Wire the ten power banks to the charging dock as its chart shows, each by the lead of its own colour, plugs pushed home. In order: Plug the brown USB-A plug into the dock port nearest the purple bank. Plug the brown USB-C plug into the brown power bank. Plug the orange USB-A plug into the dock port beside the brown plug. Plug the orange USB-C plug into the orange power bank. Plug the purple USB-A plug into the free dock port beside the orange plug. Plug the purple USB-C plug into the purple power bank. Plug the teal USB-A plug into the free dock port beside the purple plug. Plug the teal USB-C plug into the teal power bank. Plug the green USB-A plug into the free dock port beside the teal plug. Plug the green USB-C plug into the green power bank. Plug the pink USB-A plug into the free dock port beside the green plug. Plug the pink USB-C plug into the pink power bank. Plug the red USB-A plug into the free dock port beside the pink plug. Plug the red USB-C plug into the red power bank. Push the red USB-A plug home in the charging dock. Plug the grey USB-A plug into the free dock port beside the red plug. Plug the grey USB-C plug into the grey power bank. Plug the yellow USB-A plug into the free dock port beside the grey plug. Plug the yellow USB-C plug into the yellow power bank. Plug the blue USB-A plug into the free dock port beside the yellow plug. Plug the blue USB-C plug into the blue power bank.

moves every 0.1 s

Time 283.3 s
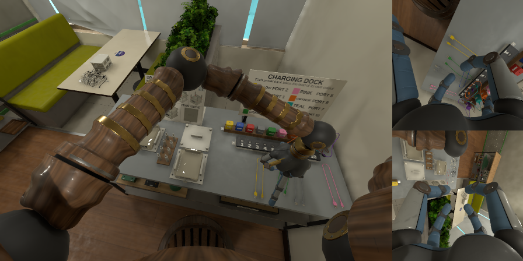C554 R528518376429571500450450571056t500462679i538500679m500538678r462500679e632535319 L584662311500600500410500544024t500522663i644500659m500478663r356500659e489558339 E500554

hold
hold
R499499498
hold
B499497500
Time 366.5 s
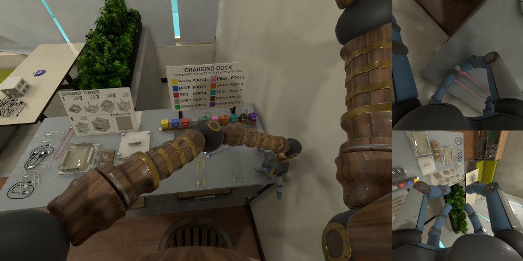C554 R464518376429571500450450571056t500462679i538500679m500538679r462500679e589531343 L600719332500600500401500487023t500521662i646500657m500479662r354500658e505605318 E500554

L498506500e503504495
L498504500
hold
hold
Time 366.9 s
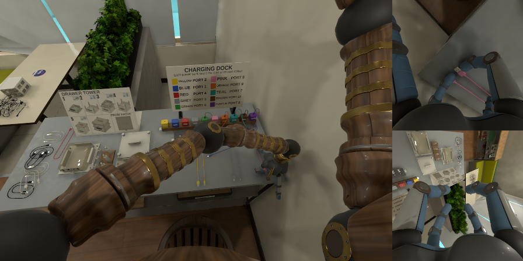C554 R464518376429571500450450571056t500462679i538500679m500538679r462500679e589531343 L600720333500600500401500487022t500521662i646500657m500480661r354500658e505606318 E500554

Lm499498502
hold
Lm499497503
hold
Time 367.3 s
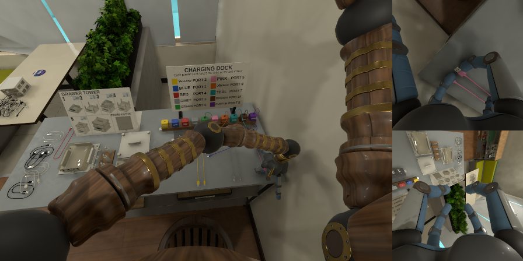C554 R465518376429571500450450571056t500462679i538500679m500538679r462500679e589532343 L600720332501600500401501487022t500521662i646500657m500480661r354500658e505606318 E500554

Lt500498501m499500503
Lt500496501m500503502
Lt500495500m500503501
Lt500495500m500504501
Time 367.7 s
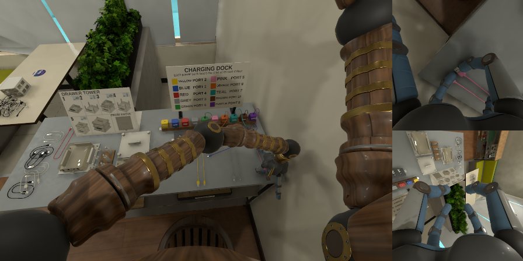C554 R465518376429571500450450571056t500462679i538500679m500538679r462500679e589532343 L600720333501600500401501487014t500517663i646500657m501483662r354500658e505606318 E500554

Lt500495500m499504501
Lt500495500m499504501
Lt500499500m499505500
Lt500497497i499500501m499504496r502500501
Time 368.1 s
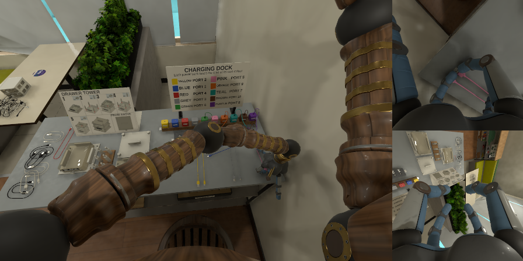C554 R464518376429571500450450571056t500462679i538500679m500538679r462500679e589531343 L600720333501600500401501487009t500514664i646500657m501486664r354500658e505606318 E500554

Lt500494495i495500504m499510492r506500505
Lt500491492i491500507m499513488r508500506
Lt500491493i492500507r508500506
Li492500506r508500506
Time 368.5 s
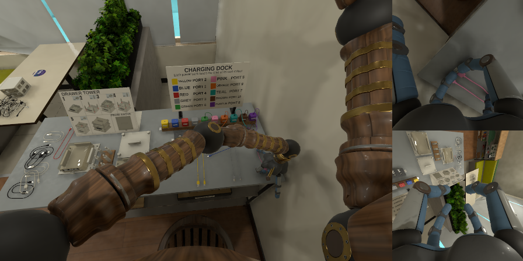C554 R465518376429571500450450571056t500462679i538500679m500538679r462500679e589531343 L600720333500600500401500487009t500514663i638500664m501486663r361500663e505606318 E500554

Li492500506r508500506
Li492500506
Li492500505r508500506
hold
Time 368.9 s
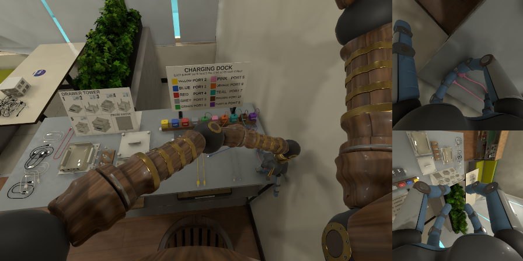C554 R465518376429571500450450571056t500462679i538500679m500538679r462500679e589531343 L600720333500600501401500487009t500514663i628500671m501486663r362500664e505606318 E500554

L499499497
L499498497i496500502r508500506
L499497497i494500503
L499495498
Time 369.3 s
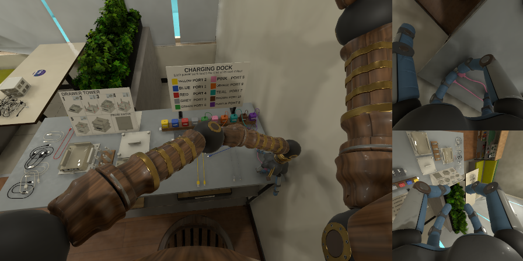C554 R465518376429571500450450571056t500462679i538500679m500538679r462500679e589531343 L600720333500600501401500487009t500514663i623500674m501486663r364500666e505606318 E500554

L499492498i495500502r508500505
L499490499t500492494i496500502m499512491r508500505
L499490499t500495496i495500502m499508494r508500505
L498492499t500496497m499507496r508500504
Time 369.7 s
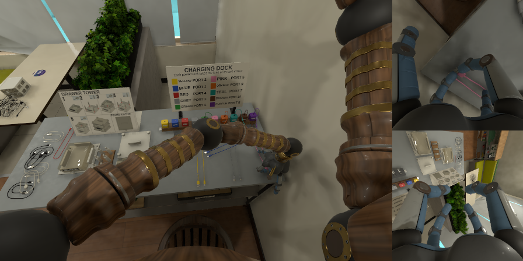C554 R464518376429571500450450571056t500462679i538500679m500538679r462500679e589531343 L600716332500600500401500487009t500514663i617500677m501486663r375500673e504604320 E500554

L498494499
L499496499r504500502
Lr505500502
hold
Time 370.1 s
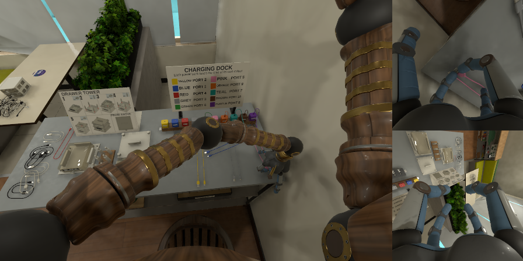C554 R464518376429571500450450571056t500462679i538500679m500538679r462500679e589531343 L600715332500600500401500487009t500514663i615500677m500486663r382500676e504604320 E500554

hold
hold
L498494499
L498488499
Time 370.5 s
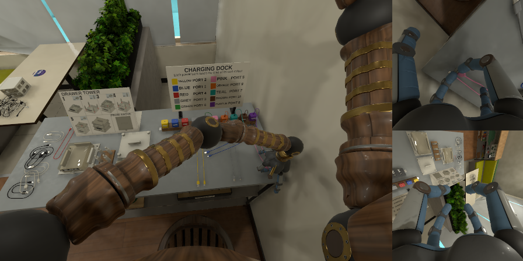C554 R464518376429571500450450571056t500462679i538500679m500538679r462500679e589531343 L600714332500600500401500487009t500514663i615500677m500486663r384500677e504603321 E500554

L499478499
L499469499e498484510
L499459499t500495497m500508495r501500500e496476513
L499453499t500494496m500509493e494473514
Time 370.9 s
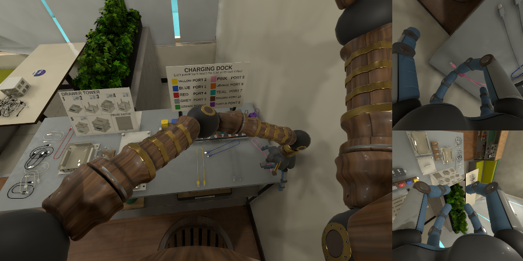C554 R464518376429571500450450571056t500462679i538500679m500538679r462500679e589532343 L600699332501600501401501487009t500514663i615500677m501486664r385500677e501596326 E500554

L499447499t500493495m500510492e495473513
L499444499t500492494m499512491e496474511
L499443499m499513490e495471510
L499443499t500491493m499514489e497471508
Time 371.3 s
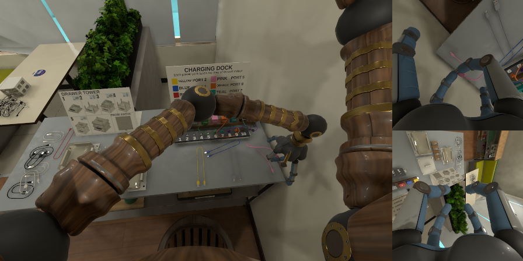C554 R464518376429571500450450571056t500462679i538500679m500538679r462500679e589531343 L600678332501600501401501487008t500514663i615500677m501486663r385500677e498583332 E500554

L499442499e499473506
L499443499e497472505
L493448499499500499500e490474509
L484456501499501497500e477480515
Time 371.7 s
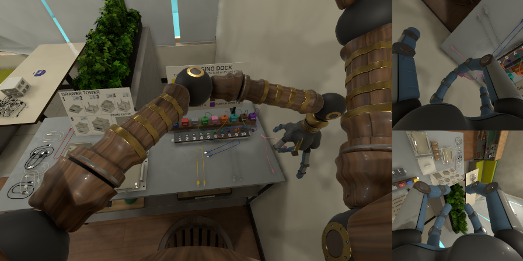C554 R465518376429570500450450571056t500462679i538500679m500538679r462500679e589531343 L598652332502600500401502487008t500514663i615500677m501486663r385500677e494570337 E500554

L467474504499503494500e456491524
L452490506500505491500e435495530
L443502507500506489500e425499528
L440506507500506488500e420505523
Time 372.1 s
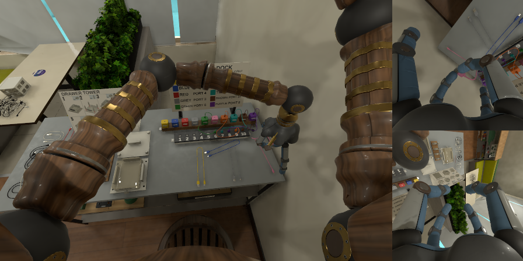C554 R464518376429570500450450571056t500462679i538500679m500538679r462500679e589533343 L578650335517599501402517495008t500514663i615500677m501486663r385500677e468567348 E500554

L441504507500506488500e419510516
L441505506501506489500e419515509
L442500507502507489500e418512502
L441500507503508490500e417513495
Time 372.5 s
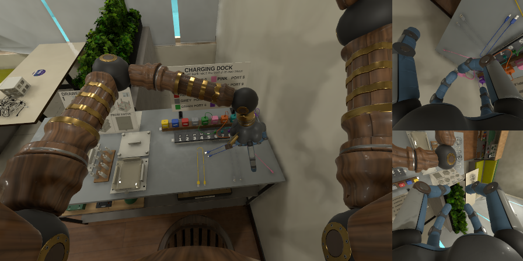C554 R465518376429571500450450571056t500462679i538500679m500538679r462500679e590532343 L553650339534594501406534506008t500514663i615500677m501486663r385500677e432570353 E500554

L441497508503508490500e416508489
L441496508504508490500e419507482
L441493509505508491500e419507475
L442489510506508491500e421504468
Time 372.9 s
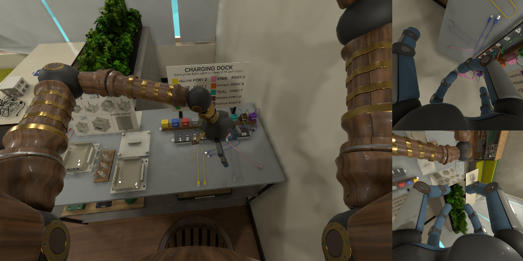C554 R465517376429571500450450571056t500462679i538500679m500538679r462500679e590531343 L532647343546589503413545518008t500514663i615500677m501486663r385500677e396573345 E500554

L442489510507509491500e425500462
L442484511508510492500e429495457
L442481511509511493500e433493452
L442477512510511493500e438493447
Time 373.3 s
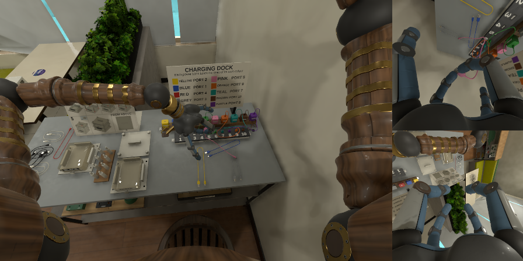C554 R465518376429571500450450571056t500462679i538500679m500538679r462500679e591532343 L503640349559580506425552540008t500514663i615500677m501486663r385500677e364571326 E500554

L443473513511511493500e446492445
L445469514511512495500
L446466514512513496500
L449462515512513496500
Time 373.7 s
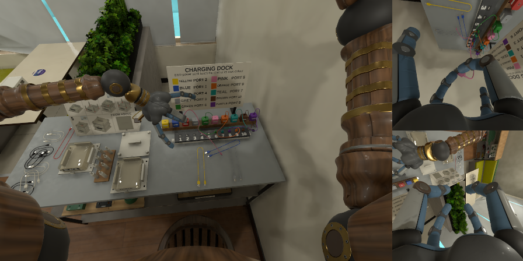C554 R465518376429571500450450571056t500462679i538500679m500538679r462500679e591532343 L482628354566575509436549559008t500514663i615500677m501486663r385500677e343569302 E500554

L452459515512514497500e478509461
L455456515512514498500e486507471
L458453515513514499500e491507479
L461451515513515500500e496502490
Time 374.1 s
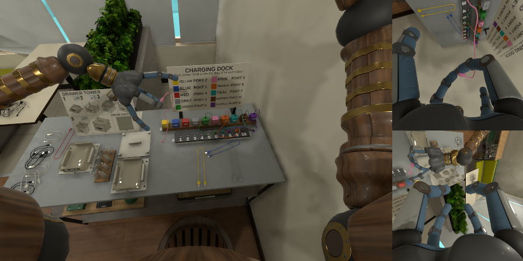C554 R465518376429571500450450571056t500462679i538500679m500538679r462500679e591532343 L459606362571570509454535581008t500514663i615500677m501486663r385500677e334572286 E500554

L463449515512515500500e499498498
L466446515512515501500e501492504
L468444515512516501500e504489511
L471443515511516502500e506483516
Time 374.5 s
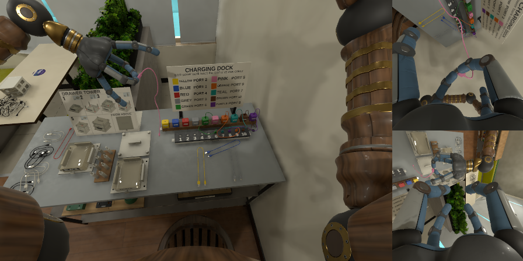C554 R465518376429571500450450571056t500462679i538500679m500538679r462500679e591532343 L443583369572570506474518595008t500514663i615500677m501486663r385500677e334568284 E500554

L474442514511516502500e509480522
L477442514511516503500e512476525
R501501498 L479444513510515503500e513473525
R495505498 L484454510508512502500e512476521
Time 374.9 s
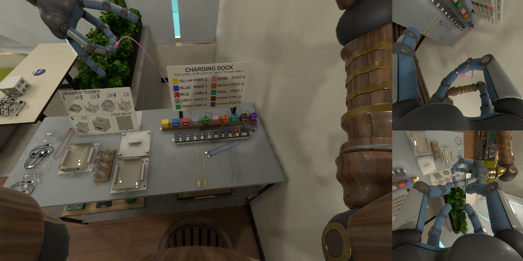C554 R465518376429571500450450571056t500462679i538500679m500538679r462500679e591532343 L431559375570571502496501600008t500514663i615500677m501486663r385500677e337558291 E500554

R487511498 L490468507505509501500
R478521498 L496483503502505501500
R470528498
R467531498e481515509 L502498499t500492494m499512491
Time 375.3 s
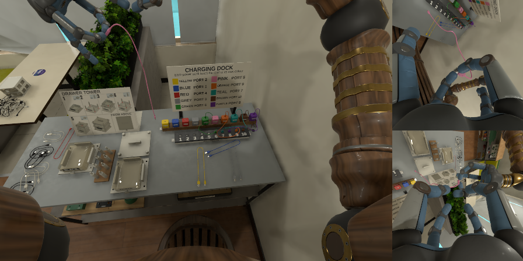C554 R453529376430571499450451571056t500462679i538500679m500538679r462500679e586536346 L429553376569572500502498600008t500514663i615500677m501486663r385500677e339553295 E500554

R468529498e482511507 Lt500495496i499500500m499507494r501500501
R476524498501500500500 Lt500495497m499507495
R485516498
R493507498 Li501500500r499500500
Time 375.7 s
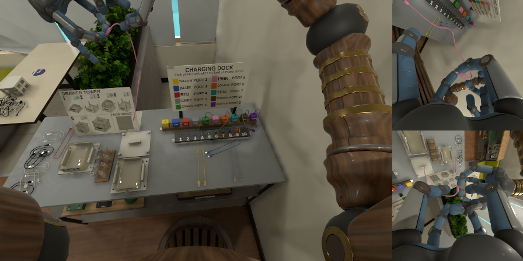C554 R444537376430571500449450570056t500462679i538500679m500538679r462500679e580539348 L429552376569572500502498600009t500514663i614500677m500486663r385500678e340553295 E500554

R499502498
hold
hold
hold
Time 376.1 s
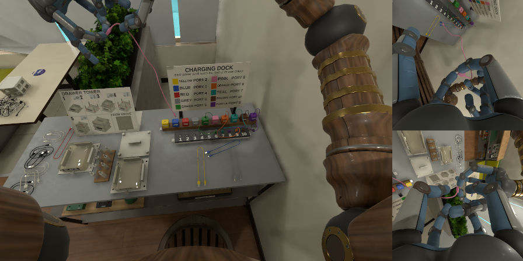C554 R443538376430571500450450570056t500462679i538500679m500538679r462500679e579540348 L429552376569572500502498600009t500514663i615500677m500485663r384500677e339553295 E500554

hold
hold
R502499498
R504499497 L503499498
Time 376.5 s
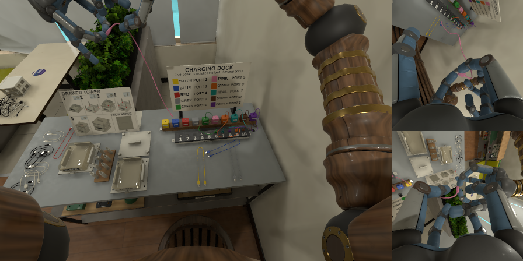C554 R443538376430571500450450570056t500462679i538500679m500538679r462500679e580540348 L429552376569572500502498600009t500514663i615500677m500485663r384500677e340553295 E500554

R506499497 L504499498
hold
hold
hold
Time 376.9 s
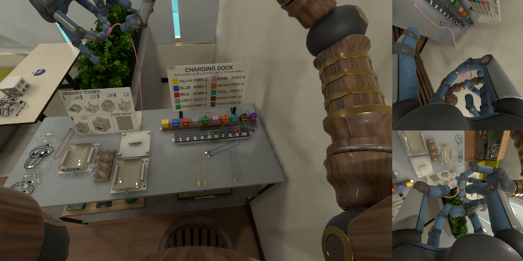C554 R444538376430571500450450570056t500462679i538500679m500538679r462500679e580540348 L430552376569572500502498600009t500514663i615500677m500485663r384500677e339553295 E500554

hold
hold
L502499499
hold
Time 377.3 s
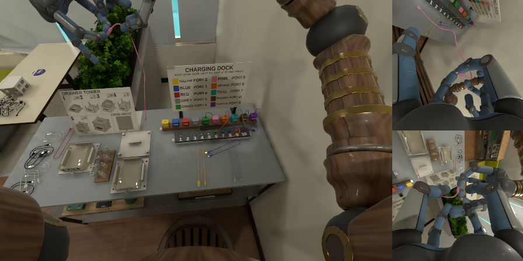C554 R444538376430571500450450570056t500462679i538500679m500538679r462500679e581540348 L430553376569572500502498600009t500514663i615500677m500485663r384500677e340553295 E500554

hold
hold
hold
hold
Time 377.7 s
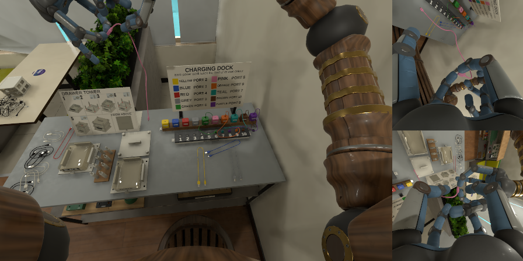C554 R444538376430571500450450570056t500462679i538500679m500538679r462500679e580540348 L430553376569572500502498600009t500514663i615500677m500485663r384500677e340553295 E500554

hold
Lt500495496m500506496
hold
hold
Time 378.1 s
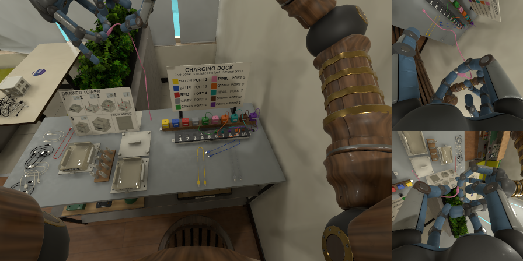C554 R444538376430571500450450570056t500462679i538500679m500538679r462500679e580540348 L430553376569572500502498600009t500513663i615500677m501485664r384500677e340553295 E500554

hold
hold
hold
hold
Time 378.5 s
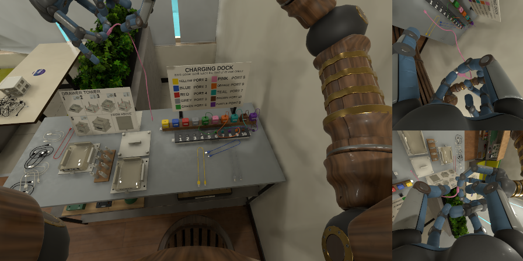C554 R444538376430571500450450570056t500462679i538500679m500538679r462500679e580540348 L430553376569572500502498600009t500513663i615500677m501485664r384500677e340553295 E500554

hold
R499502498500499501500t500503500i497500500m500498500r503500500
R495506499500498502500t500505500i494500500m500495500r505500500
R491511500500498503500t500505500r505500500
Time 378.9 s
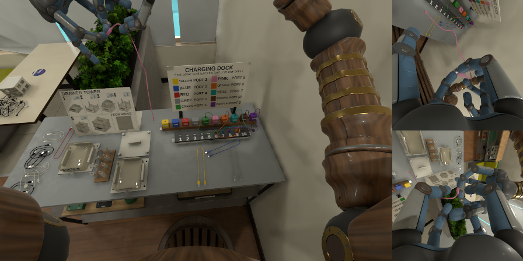C554 R442540376428570499449449570050t500466679i535500679m500535679r465500679e580542349 L430552376569572500502498600009t500513663i615500677m501485664r384500677e340553296 E500554

R488513500501497503500t500505500i494500500m500495500r506500500
R487513499501497503500t500505500i494500500m500495500r506500500
R488513499500498504500t500505500i494500500m500495500r506500500
R491511499500498504500t500505500i494500500m500495500r506500500e494513503
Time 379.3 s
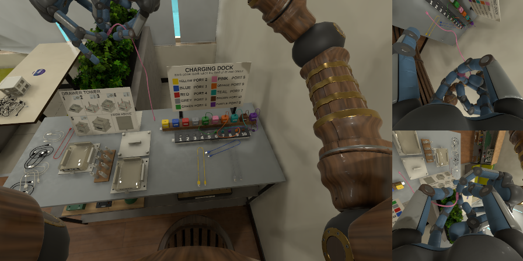C554 R436546376425566496449446567038t500472679i528500679m500530679r472500679e577549350 L430553376569572500502498600009t500513663i615500677m501485664r384500677e340553295 E500554

R494508499501498502500t500505500i494500500m500495500r506500500
R498503498501499501500t500505500i494500500m500495500r506500500
Rt500505500i493500500m500495500r506500500
Rt500505500i493500499m500495500r506500499 Lt500495496m499507495
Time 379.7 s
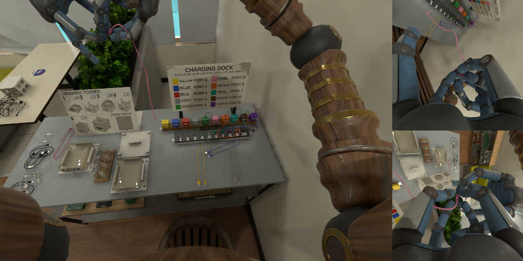C554 R435548376424565496449445566029t500477679i523500680m500526679r478500680e576551351 L430553376569572500502498600008t500513663i615500677m501485664r384500677e340553295 E500554

Rt500505500i493500499m500494500r506500500 Lt500494495m499509494
Rt500505500i493500499m500493499r506500500 Lt500493495m499510493
Rt500506500i494500500m500492499r505500500 Lt500492494m499512492
Rt500506500i494500500m499492499r507500500 Lt500491493m499513491
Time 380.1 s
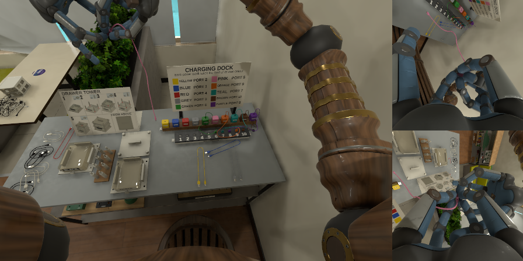C554 R435548376424565496449445566020t500483680i515500680m501522681r483500680e576551351 L430553376569572500502499600008t500513663i615500677m501485664r384500677e340553295 E500554

Rt500500499i499500499m499491498r501500499 Lt500491492m499514489
Rm499490498 L502498498
Rm499489497
Rm499489497
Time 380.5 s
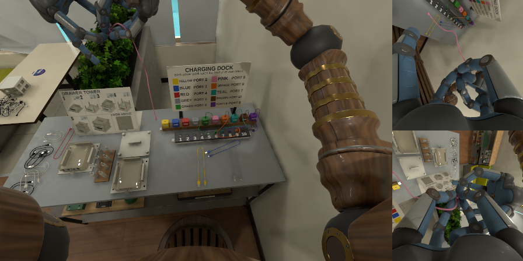C554 R435548376424565496449445566017t500482679i516500679m502518682r483500680e576551351 L430553376569572500502499600008t500513663i615500677m500485664r384500677e340553295 E500554

Rm498489497
Rm498488497
Rt500502499i498500499m498492496r504500498
Rt500505498i493500497m498488493r509500496
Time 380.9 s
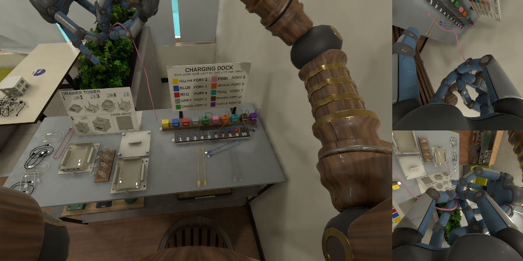C554 R435547376424565496449445566014t500482679i515500679m502515682r483499680e576551351 L430553376569572500502499600008t500513663i615500677m500485664r384500677e340553295 E500554

Rt500505497 Lt500493494m500511492
Rm497490495 L500498499t500498498m500504497
Rt500505498i494499497m497494497 L498499498t500501500m500499500
L492500498t500502500
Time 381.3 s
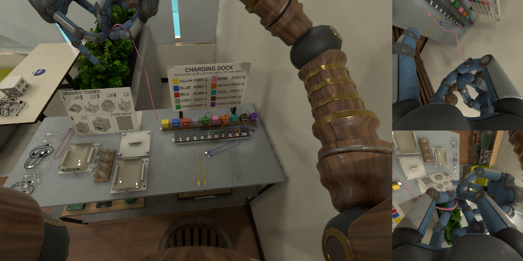C554 R434548376424565496449445566010t500483679i514500679m502512680r484500680e576551351 L429553376569572500502498600009t500513663i615500677m500485664r384500677e339554295 E500554

Rm497495497 L485500499t500503500m500498500e499502499
Rt500503498i495499497m498497498r506500496 L480496505t500506500i511500494m500494500r489500494e500496499
L477491510t500510500i517500491m500490499r483500491
Ri495498497 L479489512t500513500i520500488m500487499r481500489
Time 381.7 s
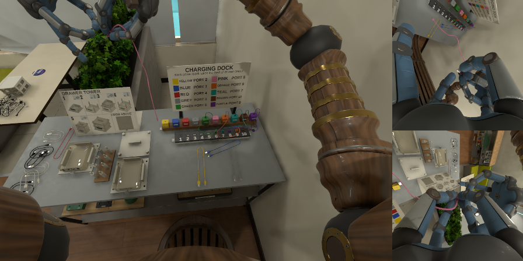C554 R434548376424565495449445566010t500483679i514500678m501513680r483499679e576551351 L419551380570572500502498600024t500522663i628500671m500478663r372500671e339552294 E500554

Rr507499497 L485489511i516500489r484500489
L494493506i514500490r488500491
Li510500492r490500492
Li506500495
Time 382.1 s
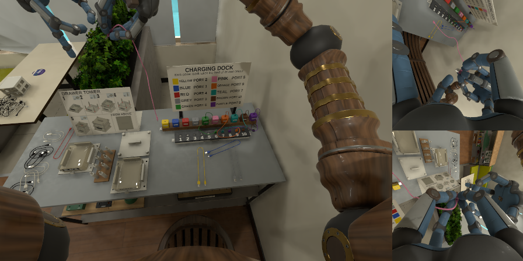C554 R435548376424565495449445566010t500483679i514500678m501512680r483499679e576551351 L416549382569572500502499600039t500529663i644500659m500470663r356500660e340551296 E500554

Lr497500497
L501499498i505500496
Li505500496
Lr496500497
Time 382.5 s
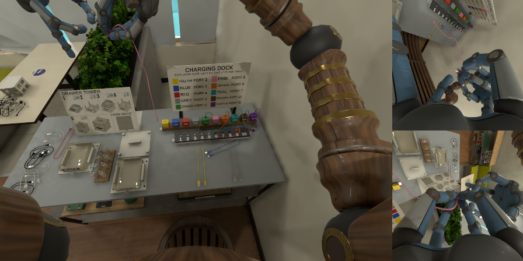C554 R435548376424565495449445566010t500483679i514500678m501512680r483499679e576551351 L416549382569572500502498600040t500530663i646500658m500470663r357500661e341551296 E500554

Li501500499
Lr497500497
hold
L501500498
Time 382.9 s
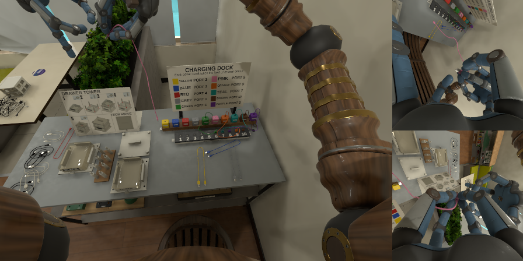C554 R435548376424565495449445566010t500483679i514500678m501512680r483499679e576551351 L416549382569572500502498600040t500530663i645500659m500470663r354500657e340551296 E500554

L500507499497497499500e499502498
L498516500493492498500e496509494
R501499499500501500500 L495530501488485496500e493520491
R502499499499503499500 L493542501483480494500e490527485
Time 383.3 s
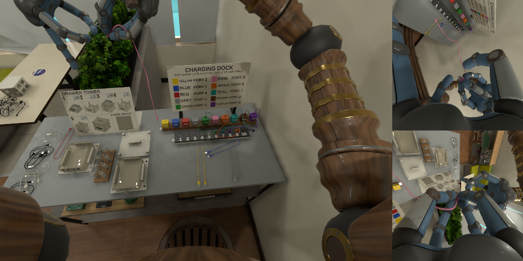C554 R434548376424565496450446567010t500483679i514500678m501512679r483499680e576551351 L414559383573569502486513598040t500530663i645500659m500470663r352499655e338555293 E500554

R504498500499508497500t500505498i495498498m499496498 L492550501480478493500r503501503e490530483
R506497502498515494500i496498498e501490498 L492549501480477493500e491529482
R509497503497522492500e502466494 L493548501479477492500e492528484
R510498505497527490500i495498497r508500496e502451489 L494547501479478492500e496528484
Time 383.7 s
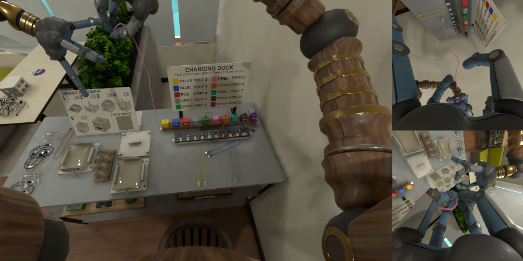C554 R437548379432573512464453581010t500483679i514500679m501512679r483499679e578542349 L411581385579561507458546579040t500530663i645500659m500470663r354500658e334568283 E500554

R511497505498529491500i494497497r509500495e497451488 L495546500479479491500e496527485
R510498505498530492500t500505497m499495498e492457488 L495546499478480491500e497527485
R510498506499531494500e485469492 L495545500478480490500e499526486
R509498507501531495500e476490500 L497544500478481489500e500526487
